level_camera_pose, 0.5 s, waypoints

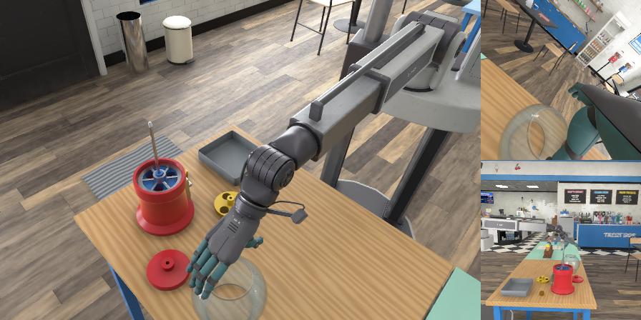R 6 643 361, 0 100 0, -68 0 -73, 93, tips 15 -36 106, 21 128 101, 4 129 106, -12 129 102, -31 120 82. Base. Camera 835, 2 68 73, 100 -3 0
R502661340500600500432500427093t500500500i500500500m500500500r500500500l500500500 B500500500

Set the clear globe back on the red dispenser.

R502671340t500519512i500479516m500478515r500478516l502482516
